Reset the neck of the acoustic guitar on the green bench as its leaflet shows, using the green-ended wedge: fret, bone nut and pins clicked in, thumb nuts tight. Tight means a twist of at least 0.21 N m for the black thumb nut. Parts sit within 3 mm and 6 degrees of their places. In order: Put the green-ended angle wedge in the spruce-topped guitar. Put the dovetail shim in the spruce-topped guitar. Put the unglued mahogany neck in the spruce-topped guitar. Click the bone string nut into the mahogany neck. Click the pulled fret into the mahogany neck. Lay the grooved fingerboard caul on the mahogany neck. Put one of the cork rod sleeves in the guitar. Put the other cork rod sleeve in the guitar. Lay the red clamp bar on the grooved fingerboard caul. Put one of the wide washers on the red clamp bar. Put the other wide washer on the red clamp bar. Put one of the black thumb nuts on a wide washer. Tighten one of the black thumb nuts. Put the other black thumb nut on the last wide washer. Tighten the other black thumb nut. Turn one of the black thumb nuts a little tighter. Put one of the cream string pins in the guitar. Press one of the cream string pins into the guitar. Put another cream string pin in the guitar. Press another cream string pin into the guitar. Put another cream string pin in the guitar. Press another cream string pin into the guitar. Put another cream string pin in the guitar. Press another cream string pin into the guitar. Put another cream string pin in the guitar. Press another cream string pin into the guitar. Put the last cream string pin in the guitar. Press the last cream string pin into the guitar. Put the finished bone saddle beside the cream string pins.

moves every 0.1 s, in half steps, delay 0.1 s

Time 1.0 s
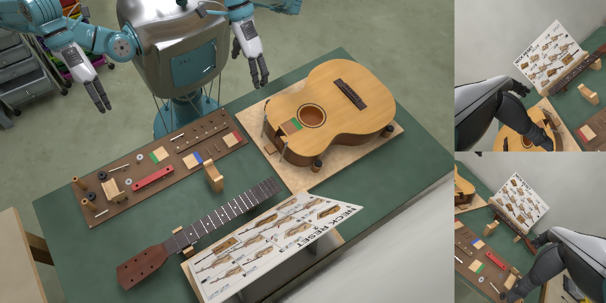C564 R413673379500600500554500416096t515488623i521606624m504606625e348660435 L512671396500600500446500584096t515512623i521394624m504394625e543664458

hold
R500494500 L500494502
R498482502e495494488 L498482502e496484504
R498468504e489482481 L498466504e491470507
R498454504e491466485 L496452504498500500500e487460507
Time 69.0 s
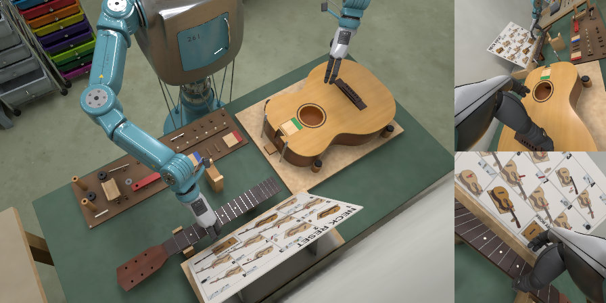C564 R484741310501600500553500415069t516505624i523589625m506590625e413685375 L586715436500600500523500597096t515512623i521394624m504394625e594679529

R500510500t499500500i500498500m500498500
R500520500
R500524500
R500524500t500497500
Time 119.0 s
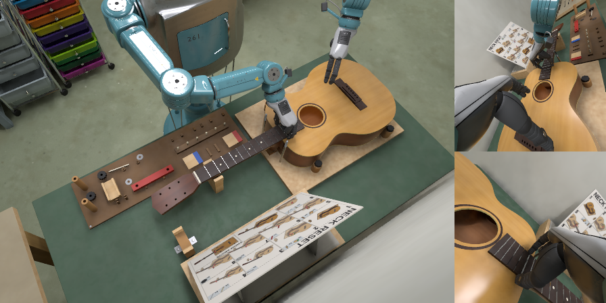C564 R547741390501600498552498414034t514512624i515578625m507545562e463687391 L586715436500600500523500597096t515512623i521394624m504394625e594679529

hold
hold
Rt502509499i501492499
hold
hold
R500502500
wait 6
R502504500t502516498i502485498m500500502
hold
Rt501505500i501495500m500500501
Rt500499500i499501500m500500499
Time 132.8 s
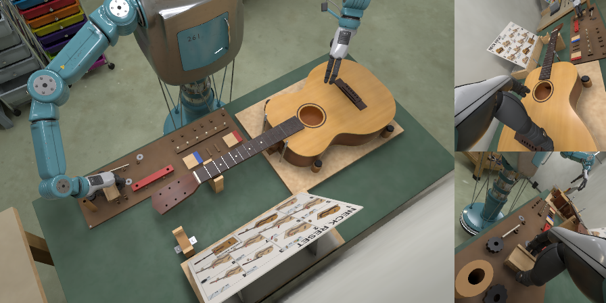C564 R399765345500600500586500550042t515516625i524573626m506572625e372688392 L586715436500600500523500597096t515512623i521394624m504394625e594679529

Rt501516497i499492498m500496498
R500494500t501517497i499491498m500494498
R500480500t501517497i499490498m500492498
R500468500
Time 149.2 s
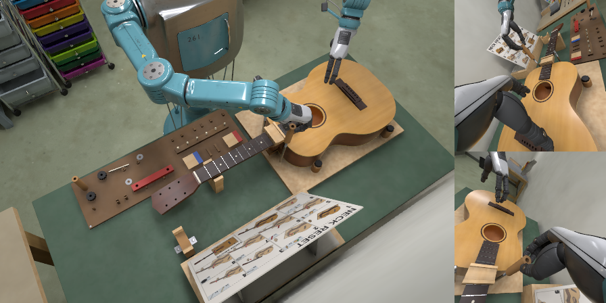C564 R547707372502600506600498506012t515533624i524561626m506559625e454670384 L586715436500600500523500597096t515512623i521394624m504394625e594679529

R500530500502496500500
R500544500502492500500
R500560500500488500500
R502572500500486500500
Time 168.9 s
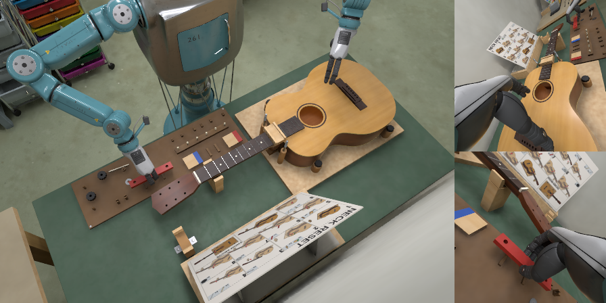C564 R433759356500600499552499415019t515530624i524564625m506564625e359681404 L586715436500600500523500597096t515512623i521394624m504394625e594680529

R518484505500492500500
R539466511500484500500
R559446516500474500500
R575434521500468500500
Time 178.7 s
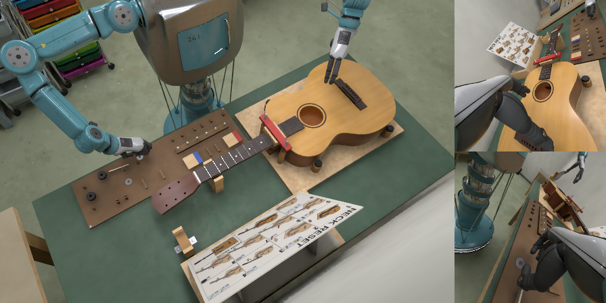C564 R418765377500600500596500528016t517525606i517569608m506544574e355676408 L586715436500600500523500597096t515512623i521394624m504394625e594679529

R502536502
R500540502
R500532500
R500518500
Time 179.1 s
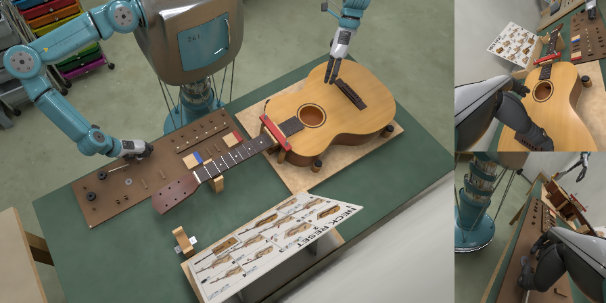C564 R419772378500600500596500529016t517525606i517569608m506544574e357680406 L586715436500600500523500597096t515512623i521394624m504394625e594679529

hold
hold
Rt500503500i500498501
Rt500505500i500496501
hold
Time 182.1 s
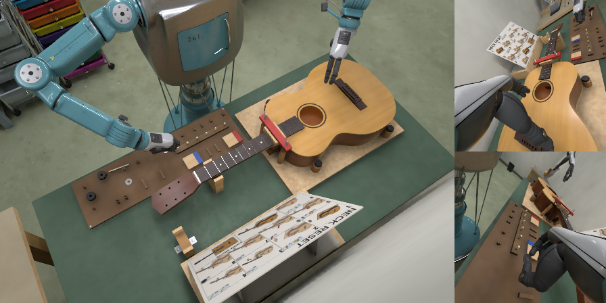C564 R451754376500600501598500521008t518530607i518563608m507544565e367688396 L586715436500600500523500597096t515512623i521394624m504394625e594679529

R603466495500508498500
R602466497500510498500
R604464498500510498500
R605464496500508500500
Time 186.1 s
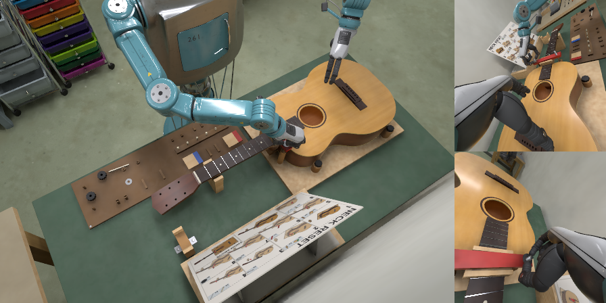C564 R547737372497600501600503494008t518530607i518562608m507544568e455691386 L586715436500600500523500597096t515512623i521394624m504394625e594679529

hold
hold
R500498500t500500499i500498499
R500496500t499500500i500499500
Rt500499500i500501500
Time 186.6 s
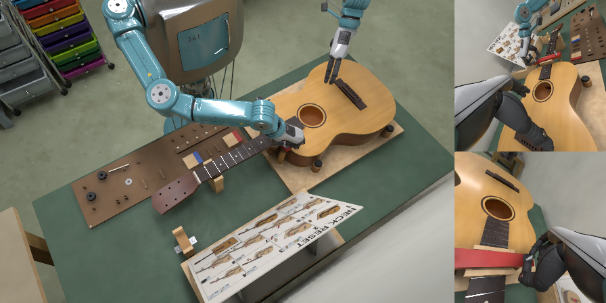C564 R547737372497600501600503494008t518530607i518562608m507544568e455691386 L586715436500600500523500597096t515512623i521394624m504394625e594679529

R500498500t500498500i500502500
R500492500t500497500i500503500
R498482500t499493501i499508500m500500503
R494466500t499495501m500500505
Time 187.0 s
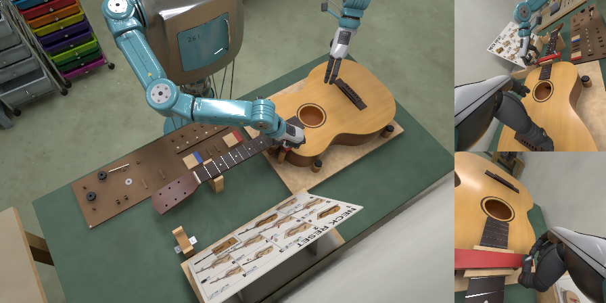C564 R547735372497600501600503494012t518527607i518565608m507544568e455690386 L586715436500600500523500597096t515512623i521394624m504394625e594679529

R482456497500502500500t499497500i499505500m500500505
R452464493m500500504
R419482486500504500500
R399500485
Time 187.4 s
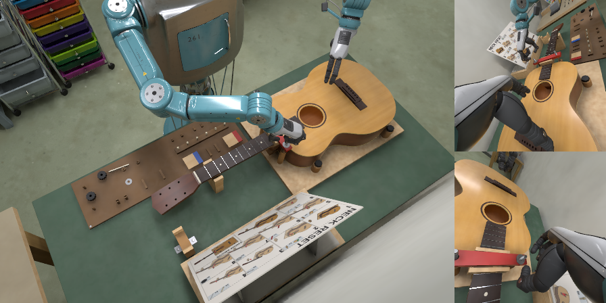C564 R540728371497600500600503493019t517523607i517571608m507543573e445689381 L586715436500600500523500597096t515512623i521394624m504394625e594679529

R395514484502504500500i500499500
R395520484502504500500
R395520484502504500500t501501499e393510488
R393520484e392504496
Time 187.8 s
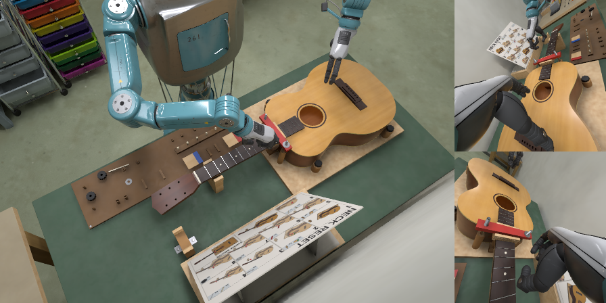C564 R518730368498600500599502490018t517523607i517570608m507543574e422692377 L586715436500600500523500597096t515512623i521394624m504394625e594679529

R393520484502504500500t500501500i500499500
R393520484500504500500t500501500
R395520486500504500500t499500500
R395518484t500501500
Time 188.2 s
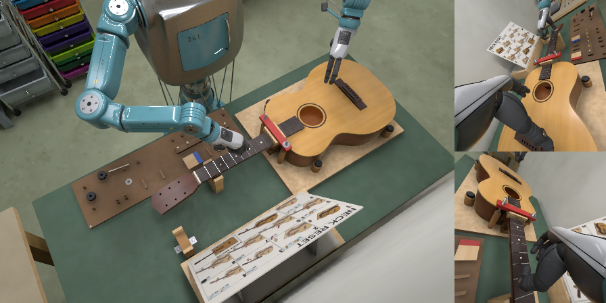C564 R498734365498600500599502487017t517524606i517569608m507543574e405693378 L586715436500600500523500597096t515512623i521394624m504394625e594679529

R395520484502504500500t500499500
R395520484502504500500t500501500
R395520484500504500500
R397524484500504500500
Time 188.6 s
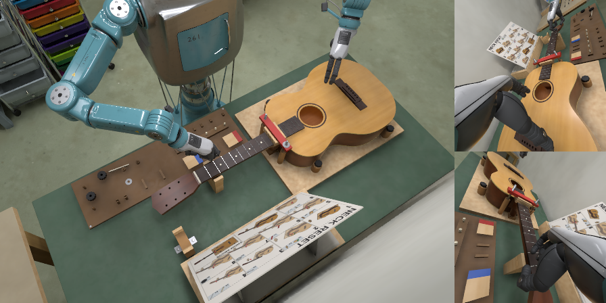C564 R473739362499600500599501484016t517524606i517569608m507543574e379691387 L586715436500600500523500597096t515512623i521394624m504394625e594679529

R399528485
R401536485500504500500
R401542485
R401544487500504500500
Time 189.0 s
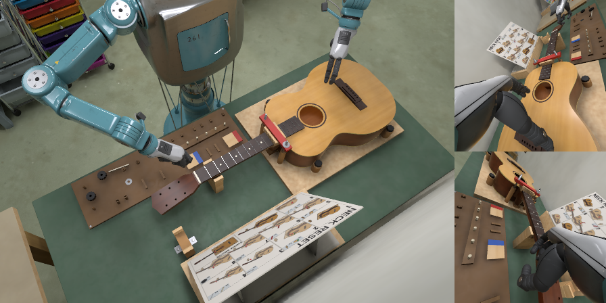C564 R451745359500600500598500482016t517525606i517569608m507543574e365685397 L586715436500600500523500597096t515512623i521394624m504394625e594679529

R401542485
R403542485500504500500
R403544485500504500500
R405544485500504500500
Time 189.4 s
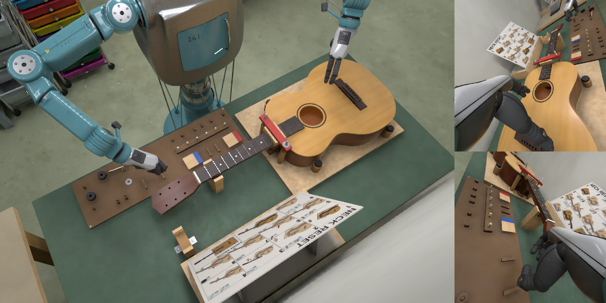C564 R431754356500600500598500479016t517525606i517569608m507543574e358679404 L586715436500600500523500597096t515512623i521394624m504394625e594679529

R411540485
R431530489500502500500
R450522492
R474512496
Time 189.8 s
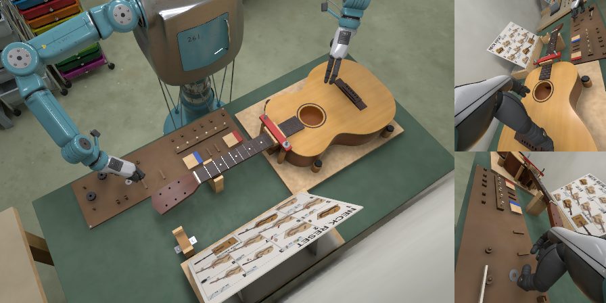C564 R414762353501600500597499477016t517525606i517569608m507543574e356677407 L586715436500600500523500597096t515512623i521394624m504394625e594679529

R492504499
hold
hold
hold
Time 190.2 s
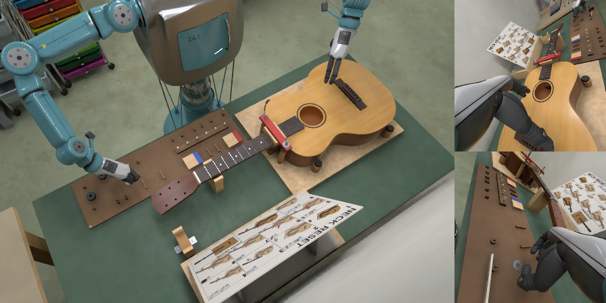C564 R411763353500600500597500477016t517525606i517569608m507543574e356677407 L586715436500600500523500597096t515512623i521394624m504394625e594679529

hold
hold
R500516502
R500530502
R500540502500502502500
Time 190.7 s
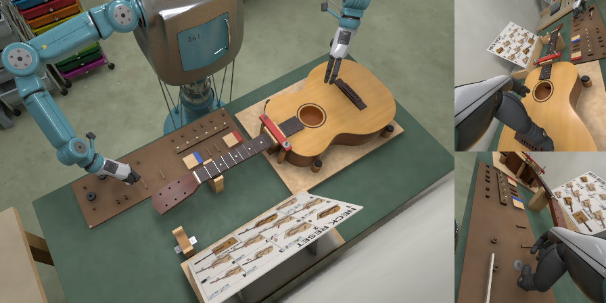C564 R412766353500600500597500477016t517525606i517569608m507543574e357679406 L586715436500600500523500597096t515512623i521394624m504394625e594679529

R498540500
R500534502
R498524500
R500512500
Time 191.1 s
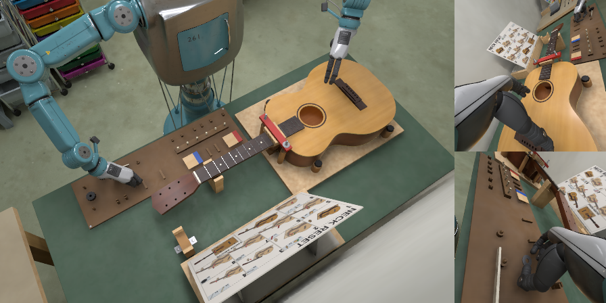C564 R411773353500600500597500476016t517525606i517569608m507543574e358682405 L586715436500600500523500597096t515512623i521394624m504394625e594679529

R500504500
Rt500502500i500498500
Rt501505500i501496501
hold
Ri500496501
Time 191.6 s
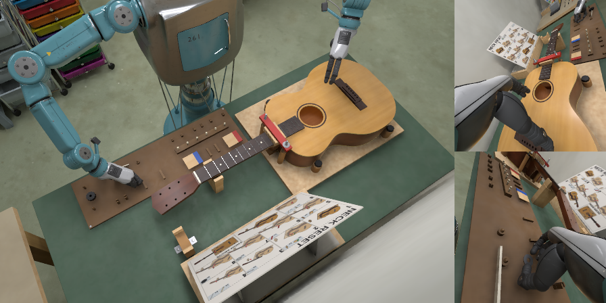C564 R412773353500600500597500476011t517529606i518565607m507543574e358682405 L586715436500600500523500597096t515512623i521394624m504394625e594679529

Rt500502500i500495500
hold
Rt500499500i500500501
Rt500500499i500499499m500500499
Rt500502499i500498499m500500497
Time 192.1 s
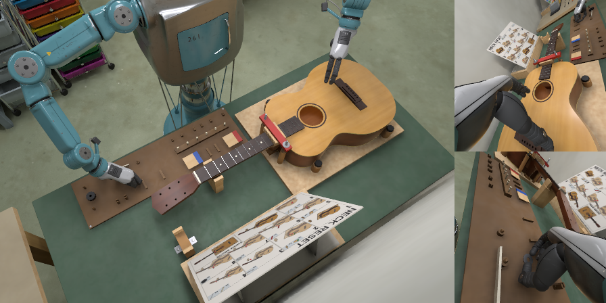C564 R412773353500600500597500476008t518529607i518563608m507543574e358682405 L586715436500600500523500597096t515512623i521394624m504394625e594679529

Rt500503499i500496499
Rm500500497
R498500500m500500497
R498498500m500500497
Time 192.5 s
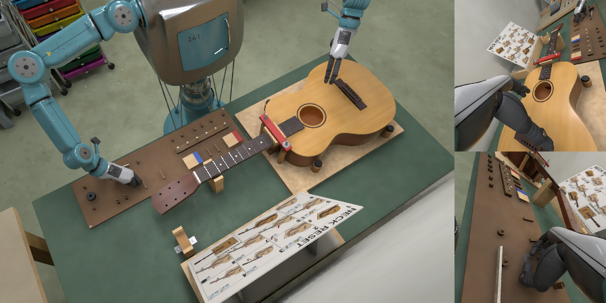C564 R412773353500600500597500476008t517530607i518563607m507543571e358682405 L586715436500600500523500597096t515512623i521394624m504394625e594679529

R500488500i501496499m500500497
R500478500m500500497
R500472500
R500474500m500501498
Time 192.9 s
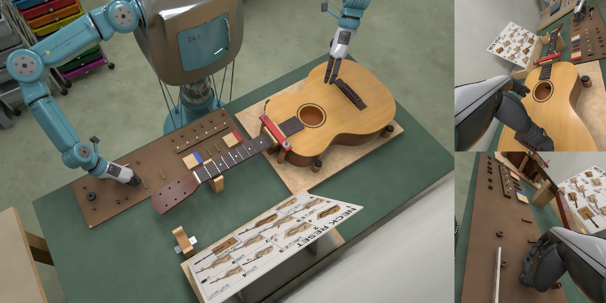C564 R411770353499600500597501476008t517530607i518563608m507543567e357680406 L586715436500600500523500597096t515512623i521394624m504394625e594679529

R500484500
hold
hold
R520492507500498500500
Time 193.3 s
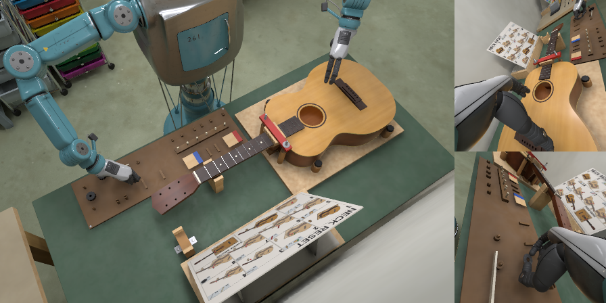C564 R411767353499600500597501476008t518530607i518563608m507544565e357679406 L586715436500600500523500597096t515512623i521394624m504394625e594679529

R543484517500494500500
R568476525500492498500
R586472532500492498500
R594468535500490500500
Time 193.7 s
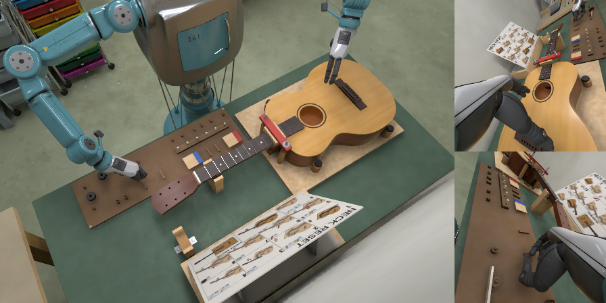C564 R422764357500600500598500480008t518530607i518563608m507544565e358680405 L586715436500600500523500597096t515512623i521394624m504394625e594679529

R596466537500490500500
R598466535500490498500
R596466537502490498500e532524468
R596466537502490500500e537522465
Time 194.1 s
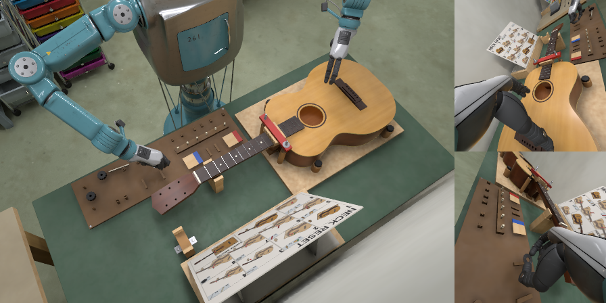C564 R443756365500600500599500488008t518530607i518563608m507544565e362685400 L586715436500600500523500597096t515512623i521394624m504394625e594679529

R596466537500490500500e545524461
R596468537500490498500
R596466535500490498500
R596466535500490500500
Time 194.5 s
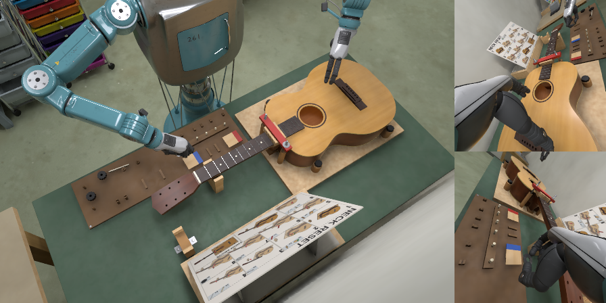C564 R463749372500600500600500495008t518530607i518563608m507544565e373690391 L586715436500600500523500597096t515512623i521394624m504394625e594679529

R598466537500490500500
R598466537500490500500
R596466537500490498500
R596466537500490498500e593506467
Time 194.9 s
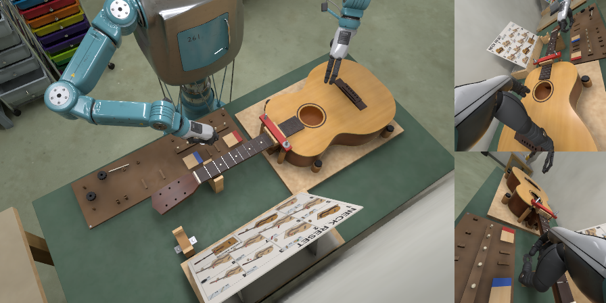C564 R484742380500600500600500502008t518530607i518563608m507544565e390696383 L586715436500600500523500597096t515512623i521394624m504394625e594679529

R596466535500490500500
R596466537500490500500
R596466537500490498500
R596466537500490498500
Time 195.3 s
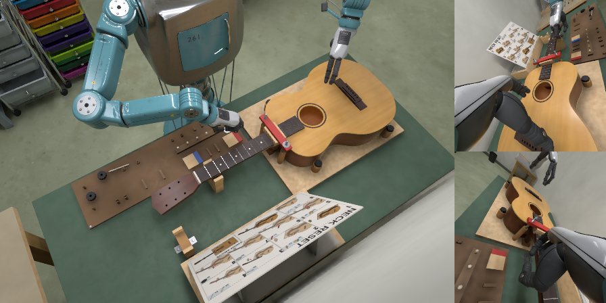C564 R502736387500600501600500509008t518530607i518563608m507544565e407696378 L586715436500600500523499597096t515512623i521394624m504394625e594679529

R596468535500490498500
R594472535500490498500
R586478534500492500500
R562494525500494500500
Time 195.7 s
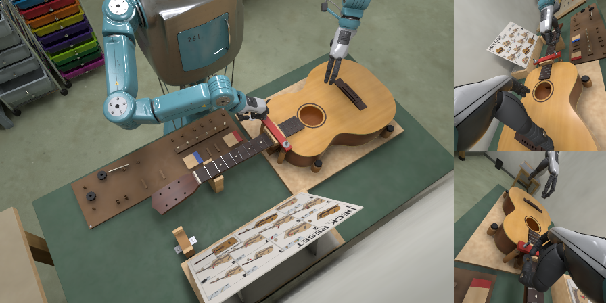C564 R524728395500600501598499517008t518530607i518563608m507544565e433694379 L586715436500600500523500597096t515512623i521394624m504394625e594679529

R537510515498496498500
R518510505
hold
hold
